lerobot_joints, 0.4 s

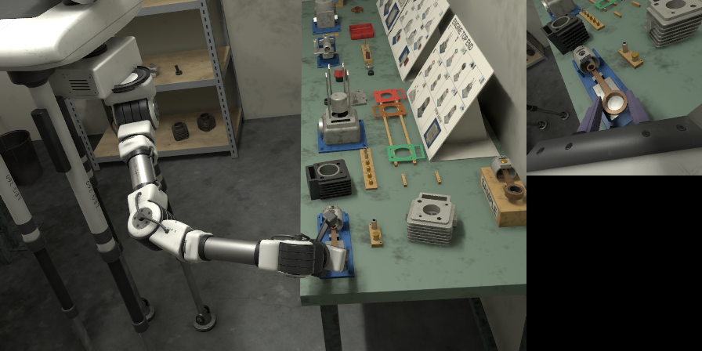R joints 66 70 -72 64 -66 91 -83, 793 -202 48, 13 75 -64, 98 -18 -1, 41. Torso joints 603. Base. Camera 1020 -1065 912, -32 75 -57, 95 29 -15
{"j1.pos": 66.1, "j2.pos": 69.7, "j3.pos": -72.4, "j4.pos": 64.4, "j5.pos": -66.1, "j6.pos": 91.1, "j7.pos": -82.6, "grip.pos": 37, "t1.pos": 603.2, "forward.pos": 0.0, "left.pos": 0.0, "turn_left.pos": 0.0}

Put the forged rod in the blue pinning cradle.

{"j1.pos": 66.9, "j2.pos": 69.0, "j3.pos": -72.8, "j4.pos": 67.1, "j5.pos": -66.4, "j6.pos": 90.2, "j7.pos": -80.9, "grip.pos": 28, "t1.pos": 603.2, "forward.pos": 0.1, "left.pos": -0.1, "turn_left.pos": 0.0}
